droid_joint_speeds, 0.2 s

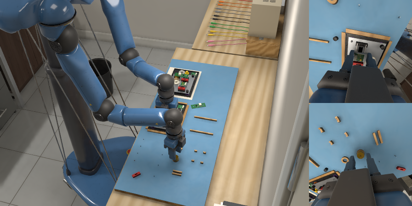R joints 3 11 95 0 -106 12, 502 -238 63, 0 0 -100, -26 -97 0, 36. L joints -38 12 95 0 -106 -52, 413 -48 67, 0 0 -100, -100 0 0, 39. Torso joints 720. Base. Camera 821 -1246 1400, -26 67 -70, 95 30 -7

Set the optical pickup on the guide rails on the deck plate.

[0.01, -0.02, -0.05, 0.02, 0.07, 0.00, 0.62, 0.00, 0.00, -0.05, 0.00, 0.06, 0.04, 0.65, 0.000, 0.000, 0.000, 0.00]
